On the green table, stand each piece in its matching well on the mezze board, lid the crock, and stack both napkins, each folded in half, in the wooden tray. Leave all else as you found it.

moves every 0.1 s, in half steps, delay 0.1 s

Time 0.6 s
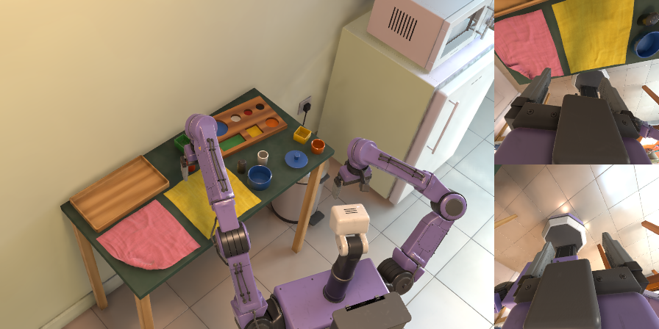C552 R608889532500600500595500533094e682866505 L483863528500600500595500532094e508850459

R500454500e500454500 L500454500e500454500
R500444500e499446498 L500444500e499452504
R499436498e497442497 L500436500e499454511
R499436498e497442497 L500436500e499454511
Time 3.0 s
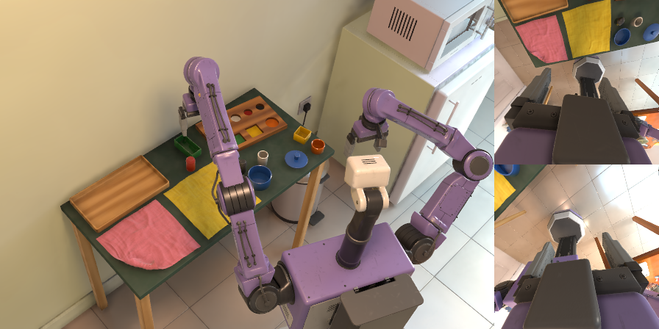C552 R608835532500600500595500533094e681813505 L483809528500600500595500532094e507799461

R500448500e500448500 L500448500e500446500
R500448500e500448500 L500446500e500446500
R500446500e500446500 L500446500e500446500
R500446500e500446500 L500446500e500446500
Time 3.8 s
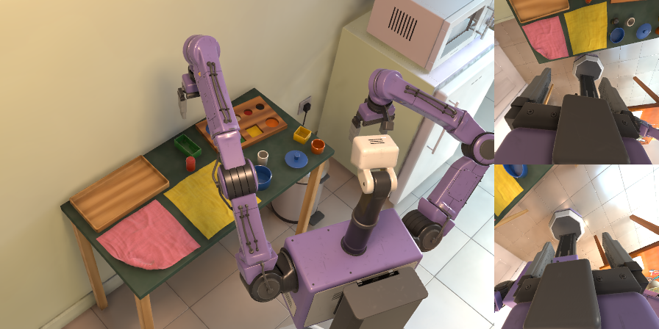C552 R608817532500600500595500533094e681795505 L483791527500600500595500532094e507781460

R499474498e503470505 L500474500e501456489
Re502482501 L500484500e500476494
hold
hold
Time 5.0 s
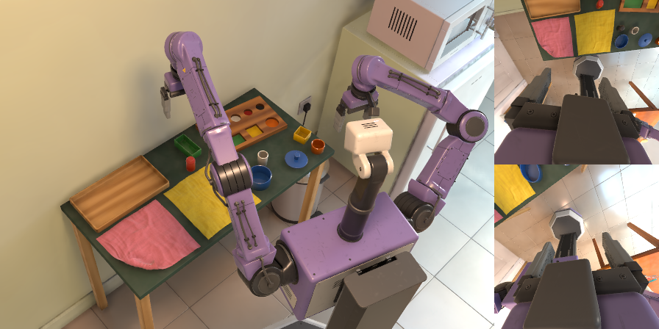C552 R593813541500600500590500543094e671789520 L469787522500600500590500543094e502773457

R496500499 B541503576
L497500497 B542503577
B541503577
R498498499 B539503570
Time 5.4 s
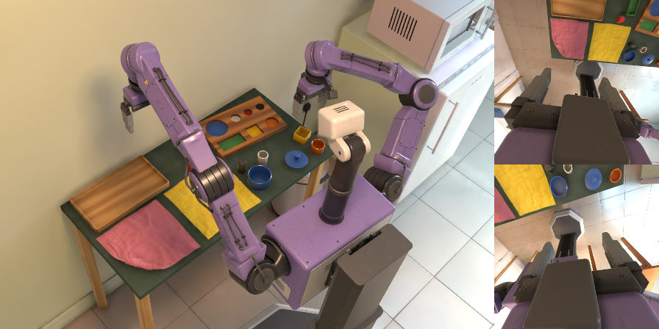C552 R561813554500600500579500562094e643789550 L444787509500600500579500562094e491773453

L501498498 B534502563
B528502552
R506498498 B521501539
B514501525
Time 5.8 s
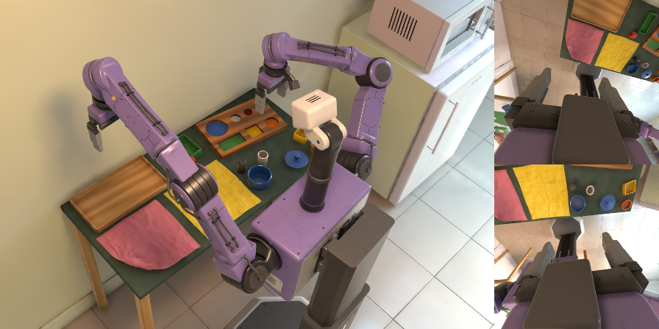C552 R533813560500600500567500575094e613788571 L426787495500600500567500574094e482773447

R508498498 L506498500
R508498500 L505498503
hold
hold
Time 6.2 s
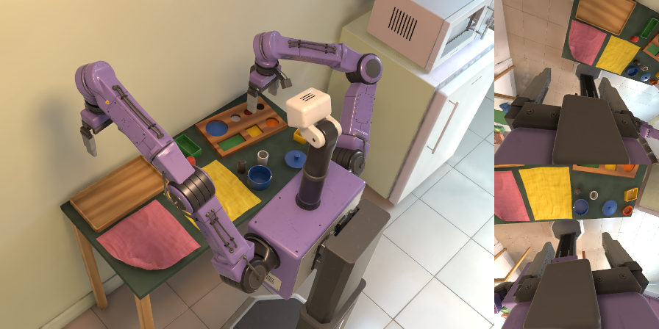C552 R529813560500600500565500576094e606789575 L424787493500600500565500576094e480773446

hold
L496502501
hold
hold
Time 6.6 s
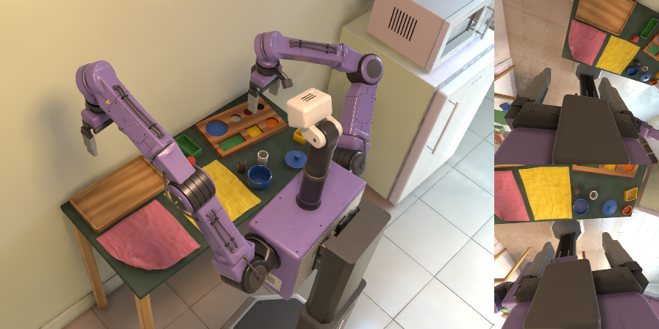C552 R529813560500600500565500576094e606789575 L423787493500600500565500576094e480773446

R500502500500500500473
R491512505
R478528512
R461554525502502501500
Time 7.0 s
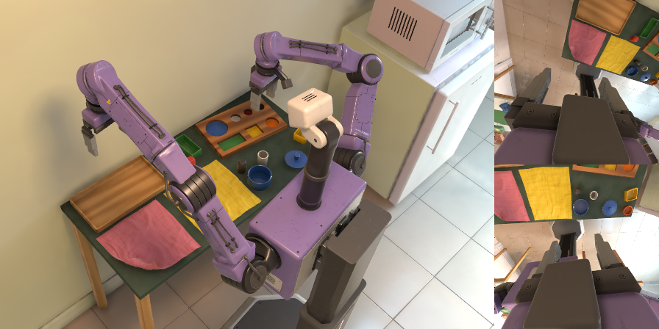C552 R529814561500600500565500576067e606789575 L424787492500600500565500576094e480773446

R445576535
R433594543503504503500e458544536
R428604546503504503500e452550538
R424608547503504505500
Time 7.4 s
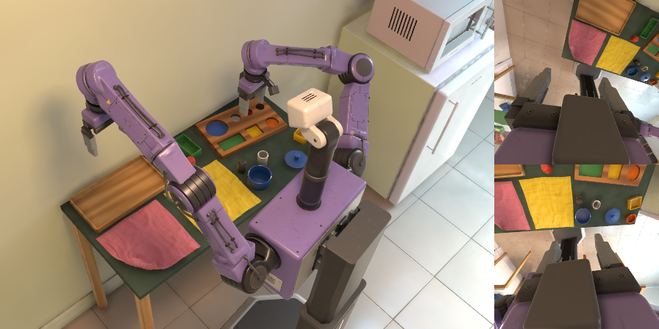C552 R520826566499600501566500575067e601793579 L424787493500600500565500576094e480773446

R424608547503504505500
R422606548503504505500
R424606547503504505500e444550521
R424608547503504505500e441552518
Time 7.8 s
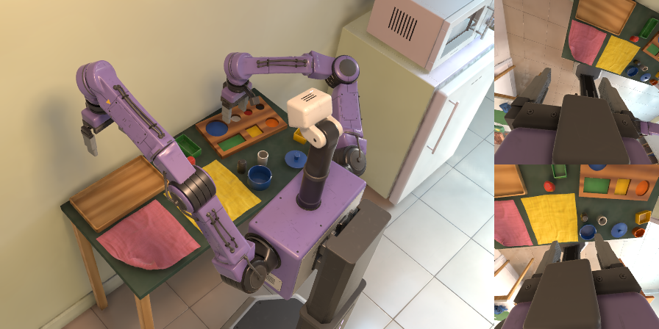C552 R507844574498600503568500574067e592801584 L424787493500600500565500576094e480773446

R424608549503504505500e440556516
R422608550503504505500
R422608550
R424608547505502505500
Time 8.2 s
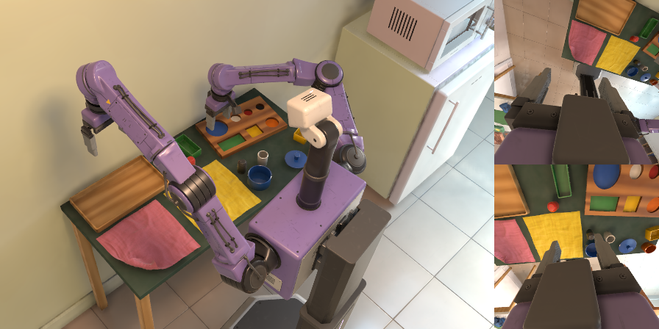C552 R494862583496600504569500572067e582809587 L424787493500600500565500576094e480773446

R424608547505504505500e433558497
R424606547505504505500
R422606548503504505500
R424606549503504505500
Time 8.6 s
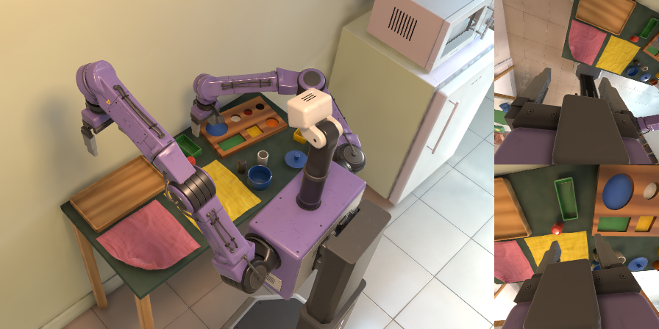C552 R481880591494600506571500571067e570818586 L424787493500600500565500576094e480773446

R428604546503504505500e429564474
R441594536e439560473
R459580525503502503500e454550477
R477566514e473538484
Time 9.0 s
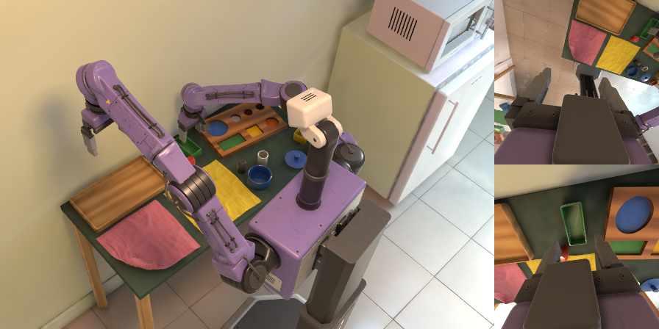C552 R470897598493599507572500569067e557829582 L424787493500600500565500576094e480773446

R489550507e488528493
R497532503
hold
R500504500
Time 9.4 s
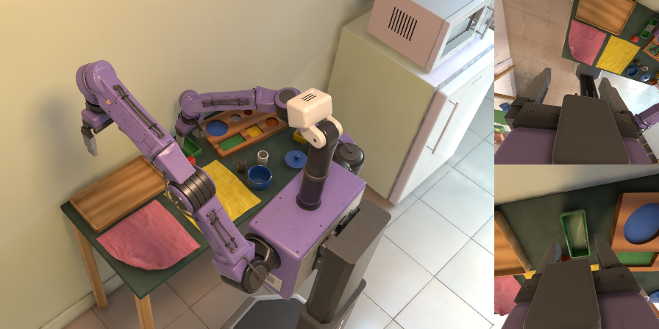C552 R468906599492599508572500569067e554834580 L424787493500600500565500576094e480773446

hold
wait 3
R500508500
R500518500
R501534502
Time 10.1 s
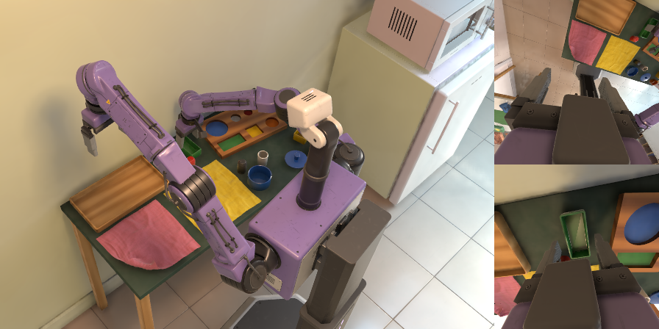C552 R468906599492599508572500569067e554834580 L424787493500600500565500576094e480773446

R499542502501502502500
R498542501
R500534500
R500520500
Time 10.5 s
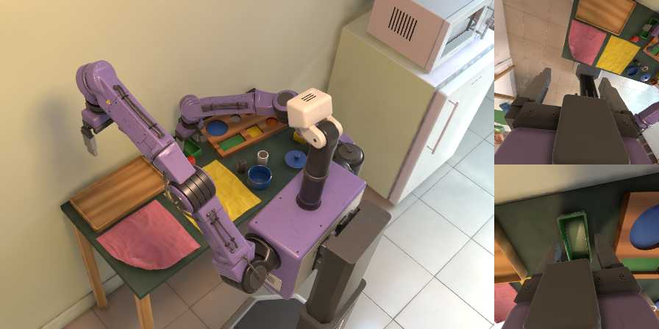C552 R468912600492599509573500569067e553837580 L424787493500600500565500576094e480773446

R500510500
R500504500
hold
hold
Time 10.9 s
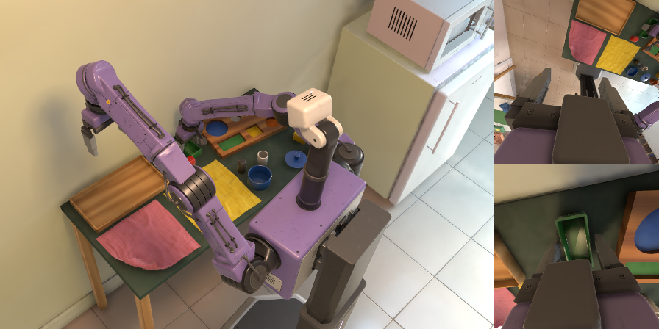C552 R468915600491599509573500568067e552838579 L424787493500600500565500576094e480773446

R500500500500500500460
R500500500500500500460
R500500500500500500460
R502500499500500500490
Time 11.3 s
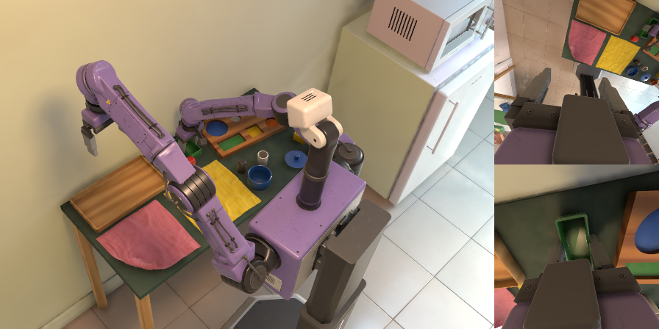C552 R468915600491599509573500568049e552838579 L424787493500600500565500576094e480773446

R502500499500500500490
R500500500500500500490
R500500500
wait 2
R500484500
R500464500
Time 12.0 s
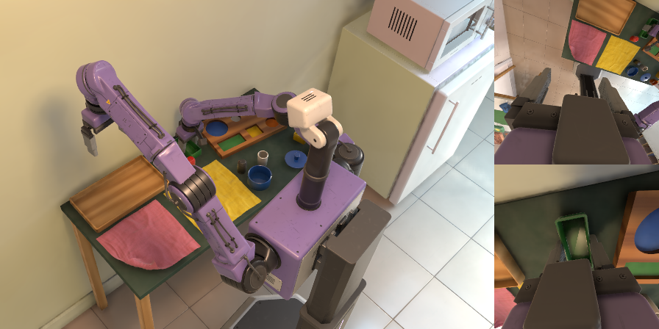C552 R468915600491599509573500568049e552838579 L424787493500600500565500576094e480773446

R500426500e511468510
R504400501500498500500e518458512
R517402502500490500500e530456519
R528422505500480500500e539466523
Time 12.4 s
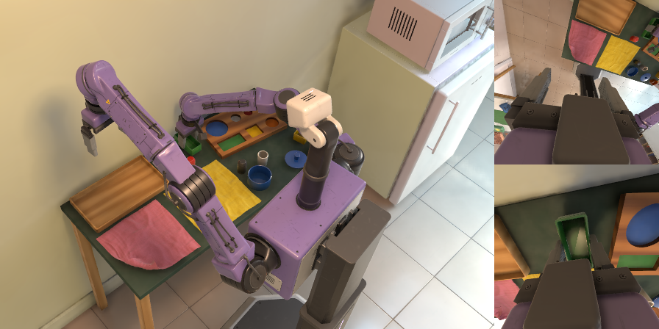C552 R468906600491599509573500569049e554834581 L424787493500600500565500576094e480773446

R535454505499468498500
R537476507499460498500
R539490508499454498500
R544496509500452500500
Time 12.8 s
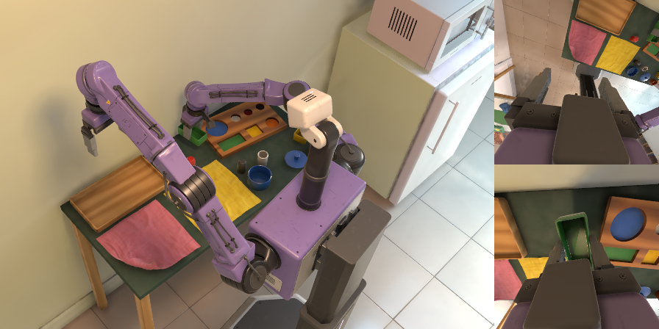C552 R473895600490599507561500579049e561829584 L424787493500600500565500576094e480774446

R546498508500452500500
R548500508500454500500e551510521
R548500508500454500500e553512519
R548500508500454500500e550514518
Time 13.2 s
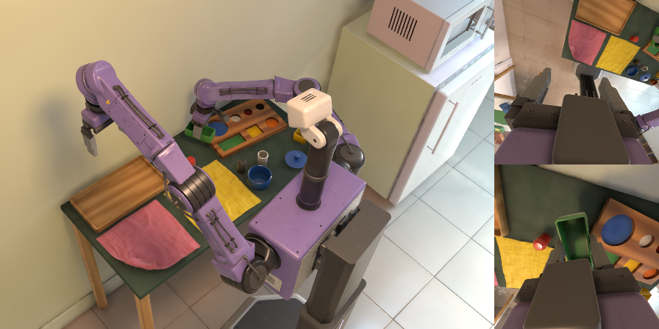C552 R481895602488599505537500593049e569830588 L424787493500600500565500576094e480774446

R548500508500454500500
R548500508499454498500
R548500508499454498500
R550500507499454498500
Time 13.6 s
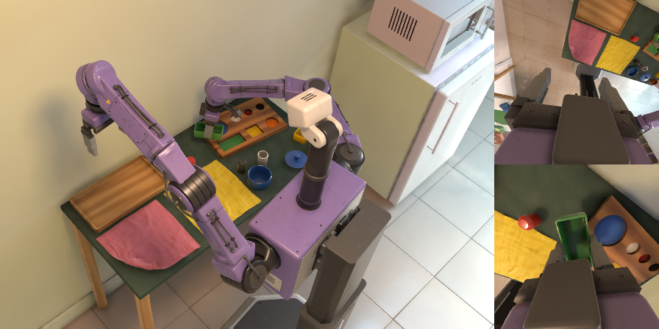C552 R489895603487599501511500599049e578832591 L424787493500600500565500576094e480773446

R550500507500454500500
R550500507500452500500
R548500508500452500500e545512505
R548500508500454500500
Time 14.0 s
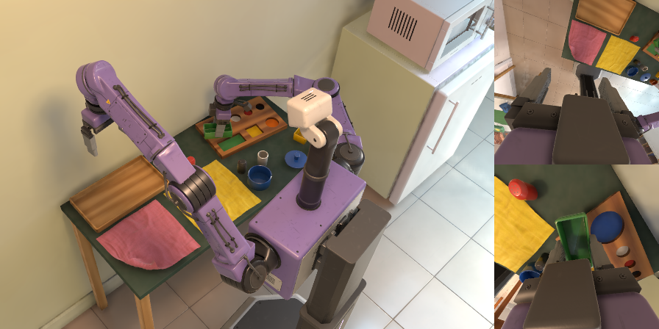C552 R497895604488599498483500599049e586832592 L424787493500600500565500576094e480773446

R543502507500454500500
R541504508499456498500
R535508505499460498500
R531514506500468500500
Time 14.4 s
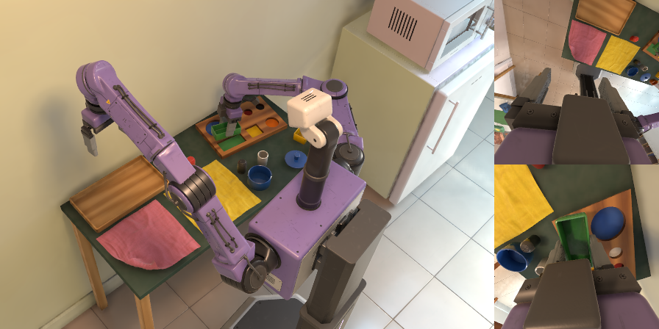C552 R504896606489599495457500590049e593834592 L424787493500600500565500576094e480773446

R524532504500480500500
R518546504
R511554501e504524499
R504548501
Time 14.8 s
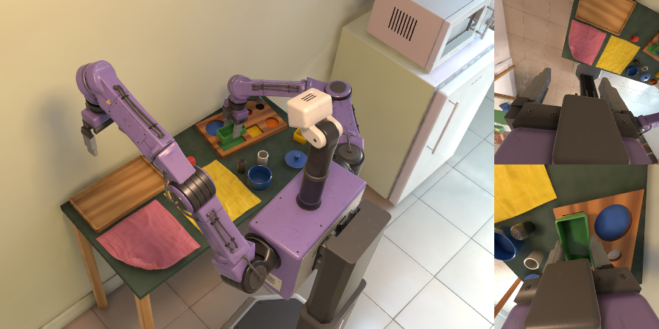C552 R509900606490599493444500583049e596836592 L424787493500600500565500576094e480773446

R500532500
hold
hold
hold
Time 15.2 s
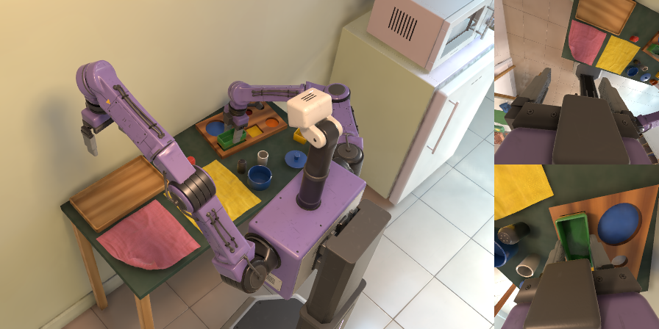C552 R509907607490599493444500583049e596839592 L424787493500600500565500576094e480773446

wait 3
R502504499
R504512499
R504518499
R502522499
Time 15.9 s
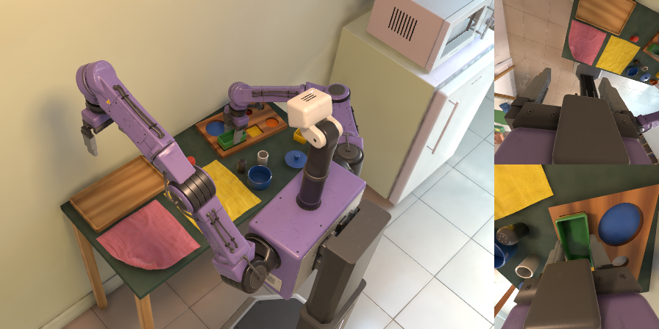C552 R510908607490599493444500583049e596839592 L424787493500600500565500576094e480773446

R500520500
R500520500
R500514500
R500508500500500500512
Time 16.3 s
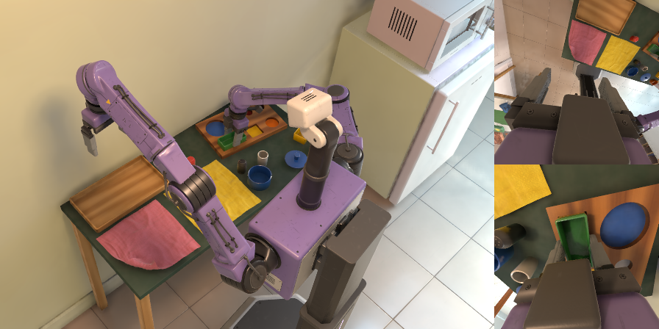C552 R510912607490599493444500583049e596840592 L424787493500600500565500576094e480773446

hold
hold
hold
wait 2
R499482498
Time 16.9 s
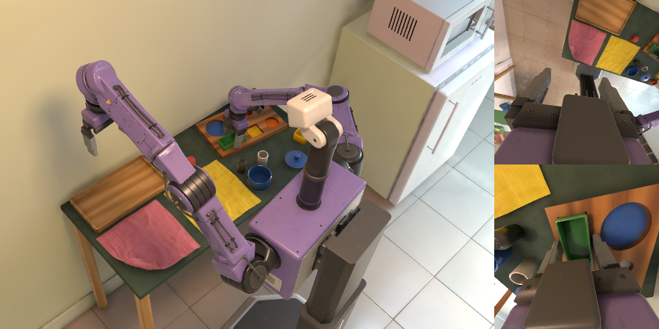C552 R510912607490599493444500583061e595840592 L424787493500600500565500576094e480773446

R504464499
R516438500500504500500
R537430500499510498500
R574444499501520496500e573482493
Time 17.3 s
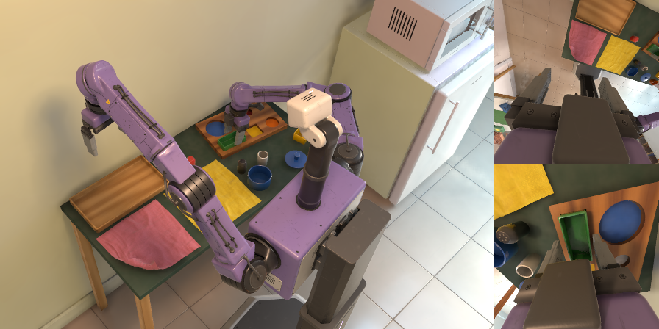C552 R511906607490599493445500584061e597838592 L424787493500600500565500576094e480773446

R609470498500530494510
R634492497500536494500
R643500499500538494500
R645502498500538494500
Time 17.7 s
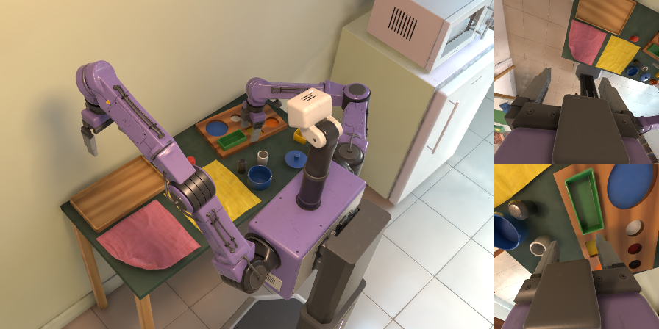C552 R529900606491600495460501592071e612835590 L424787493500600500565500576094e480773446

R644502496500538492500
R646502496500538492500
R646502496500538492500
R646502496500538494500
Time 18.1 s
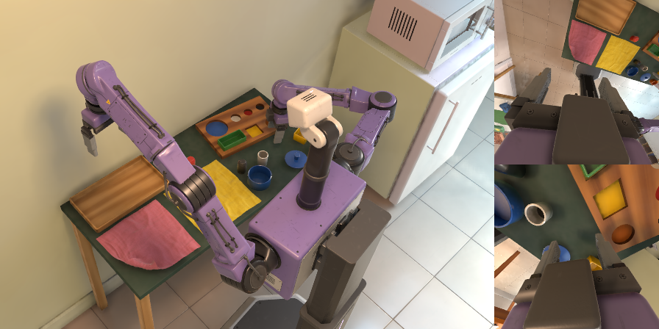C552 R553900606494600497481501598071e632835581 L424787493500600500565500576094e480773446

R646502496502538493500
R646502496502538491500e589498408
R642504497500538492500e576492407
R626508497500534492500
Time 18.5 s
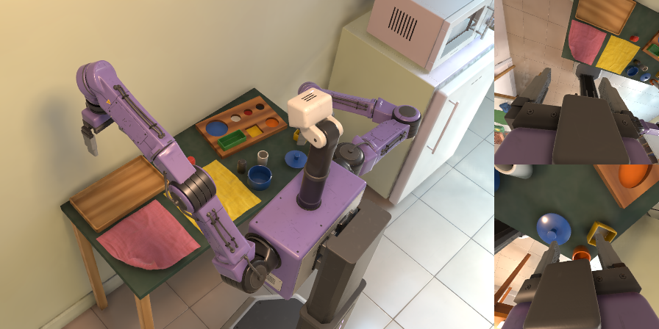C552 R577901605497600500503501600071e649836566 L424787493500600500565500576094e480773446

R601514498500526494500
R562526498501516496500
R531534500
R511528501
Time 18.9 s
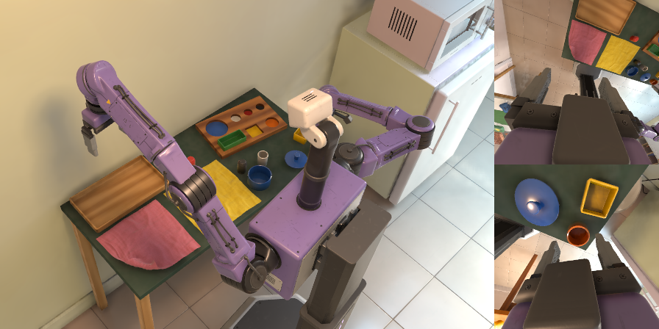C552 R592903604500600500517500598071e658835554 L424787492500600500565500576094e480773446

R502516501
hold
hold
R499500498
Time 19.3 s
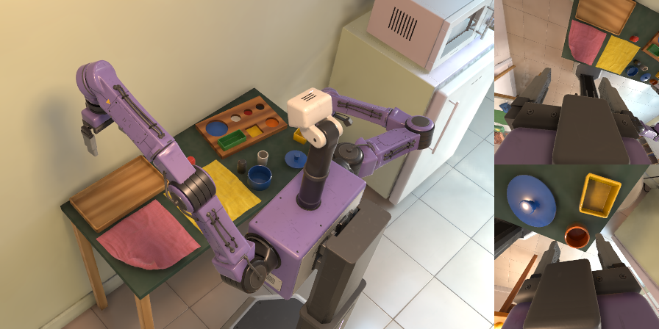C552 R593906604500600500518500598071e658835554 L424787493500600500565500576094e480773446

hold
hold
R500510500
R502518499
R502532499
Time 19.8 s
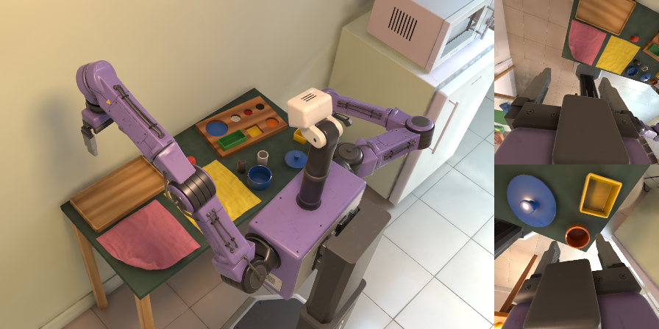C552 R593907604500600500518500598071e658835554 L424787493500600500565500576094e480773446

R501540502
R501540502
R501534502
R500520500
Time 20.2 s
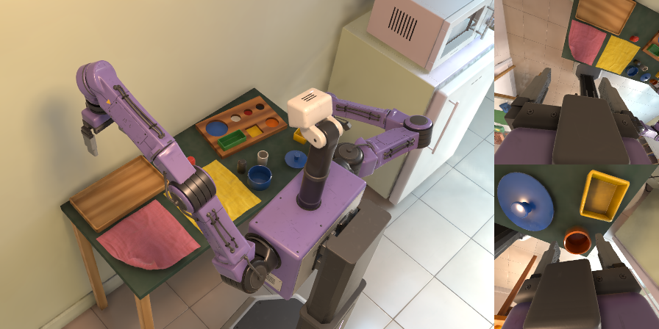C552 R593913605500600500518500598071e657835555 L424787493500600500565500576094e480773446

R499510498
R499504498
hold
R500500500
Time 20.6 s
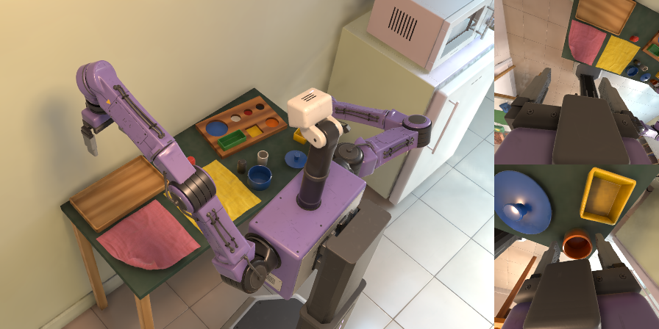C552 R593915604500600500518500598071e657836556 L424787493500600500565500576094e480773446

R500500500500500500460
R500498500500500500460
R500498500500500500460
R500498500500500500490
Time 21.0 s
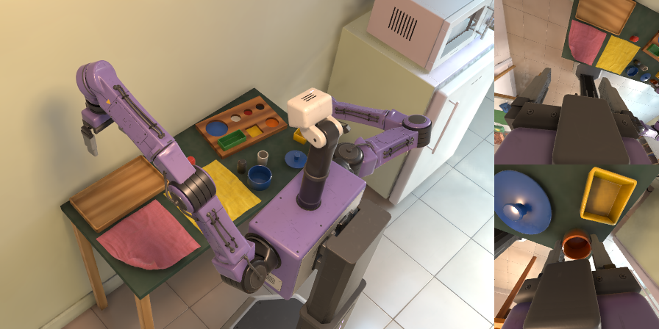C552 R593916604500600500518500598052e657836556 L424787493500600500565500576094e480773446

R500500500500500500490
R500500500500500500490
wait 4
R500486500
R498468501
R493436504
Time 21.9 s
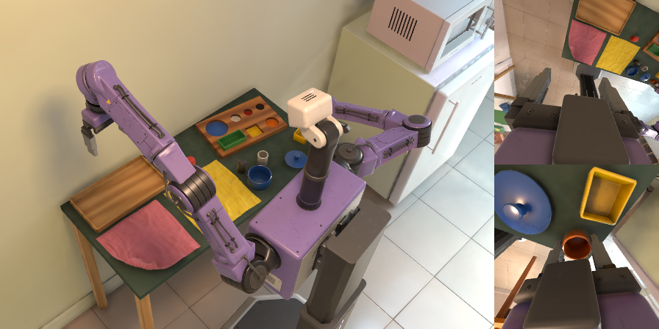C552 R593915604500600500518500598052e657836556 L424787493500600500565500576094e480773446

R482418511
R454428531500508500500
R425456551500514500500
R402484566500518500500
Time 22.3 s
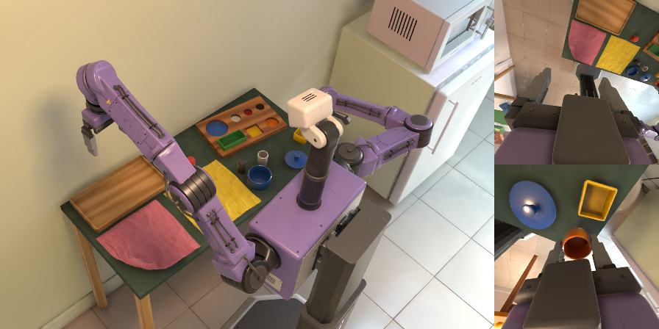C552 R590904606500600500519500598052e656835556 L424787492500600500565500576094e480773446

R391496573500518500500
R389500573500518500500
R391500573501520502500
R391500573502520501500
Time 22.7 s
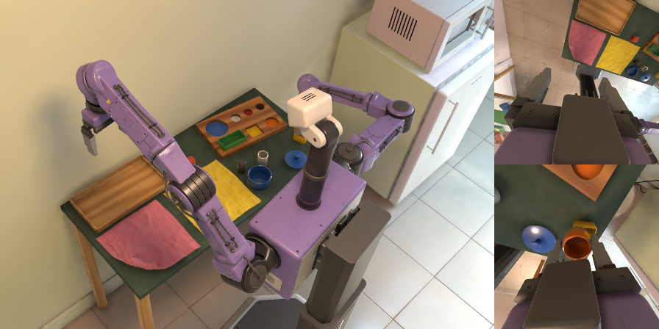C552 R574902618501600499529501596052e643835573 L424787493500600500565500576094e480773446

R393502572502520501500
R405508563502516501500
R425514551502512501500
R454524531502508501500
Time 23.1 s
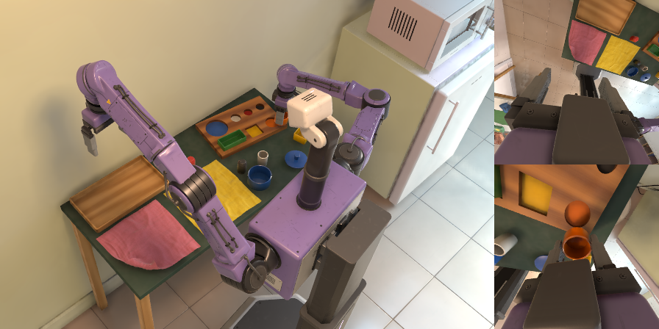C552 R556902630500600499540501592052e625835585 L424787493500600500565500576094e480773446

R479530516
R495526505
hold
hold
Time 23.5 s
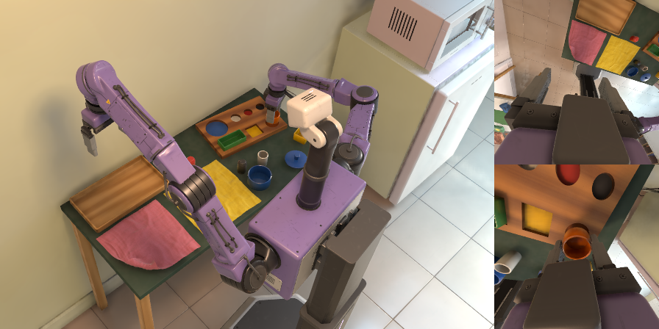C552 R550907634500600500543500590052e618836588 L424787493500600500565500576094e480773446

hold
hold
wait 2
R500506500499500498500
R500512500
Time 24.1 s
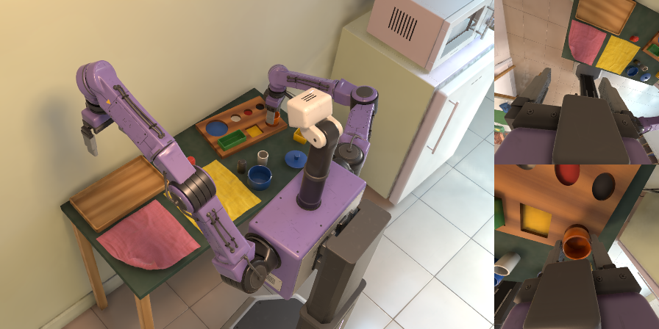C552 R550907634500600500543500590052e618836588 L424787493500600500565500576094e480773446

R499520498
R500522500
R502522499
R502518499
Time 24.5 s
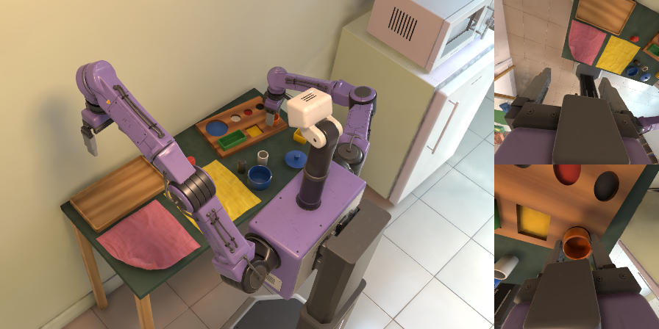C552 R550911634501600499543500590052e618837588 L424787493500600500565500576094e480773446

R500514500
R500508500500500500513
hold
hold
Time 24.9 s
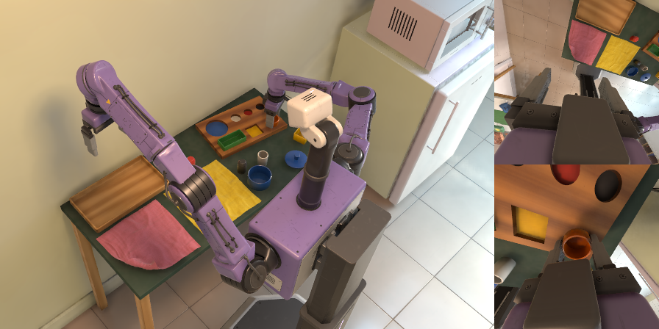C552 R550913634500600500543500590052e617837588 L424787493500600500565500576094e480773446

hold
hold
hold
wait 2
R500486500
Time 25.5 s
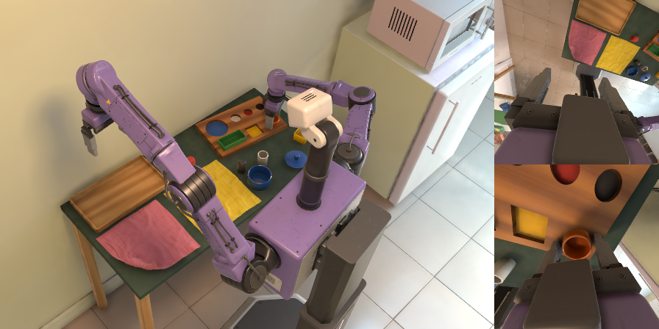C552 R550913634501600500543500590065e617837588 L424787493500600500565500576094e480773446

R501470498
R512446492500502500500
R529434484500504500500
R560448469500510500500
